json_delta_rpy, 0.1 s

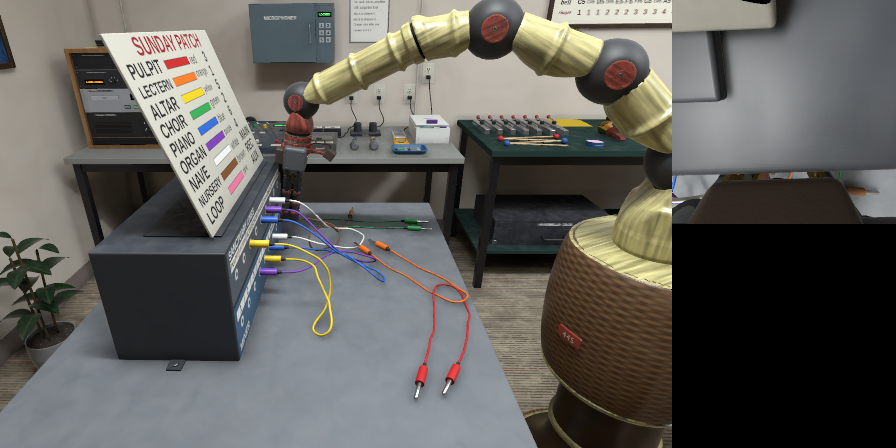R 710 -430 65, 14 -5 -99, -32 -95 0, 13. Base. Camera 895 553 494, -27 -87 -42, -95 30 -1

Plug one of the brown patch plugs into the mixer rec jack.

{"arm": {"position": {"x": -2.9, "y": 1.8, "z": -0.9}, "grip": 0.00}}
